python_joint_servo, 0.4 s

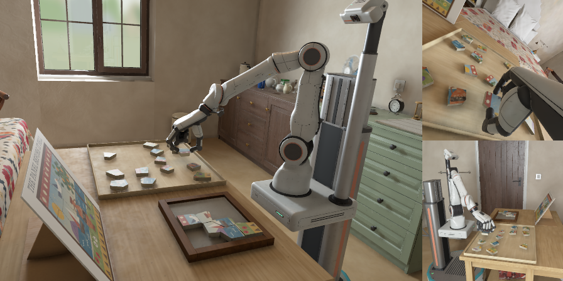R joints 51 -9 131 35 38 -81, 424 -286 44, 3 -2 -100, 97 -22 3, 26, tips 24 34 155, 24 100 157, 9 62 91, -14 58 81, -31 58 74. Torso joints 324. Base. Camera 931 988 529, -42 -86 -30, -90 43 7
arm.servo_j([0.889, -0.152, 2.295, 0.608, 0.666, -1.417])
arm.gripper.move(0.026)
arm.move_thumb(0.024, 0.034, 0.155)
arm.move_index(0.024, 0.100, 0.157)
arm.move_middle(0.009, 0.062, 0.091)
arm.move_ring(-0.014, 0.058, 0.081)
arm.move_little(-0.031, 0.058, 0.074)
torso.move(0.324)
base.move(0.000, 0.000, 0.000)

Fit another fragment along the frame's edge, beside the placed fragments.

arm.servo_j([0.863, -0.172, 2.304, 0.582, 0.646, -1.346])
arm.gripper.move(0.012)
arm.move_thumb(0.024, 0.047, 0.151)
arm.move_index(0.025, 0.089, 0.153)
arm.move_middle(0.009, 0.064, 0.089)
arm.move_ring(-0.014, 0.060, 0.080)
arm.move_little(-0.030, 0.059, 0.073)
